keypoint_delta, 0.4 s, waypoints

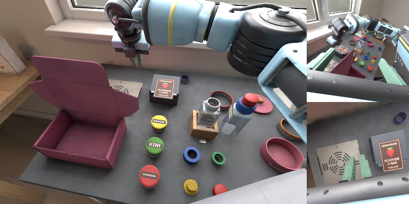R -61 313 475, 5 94 33, 99 0 -16, 13. L -296 64 234, 92 33 24, 25 0 -97, 110. Base. Head -14 49. Camera 1284, 0 75 66, 100 0 0

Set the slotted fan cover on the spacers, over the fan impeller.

R495620487 L500500500 B500500500
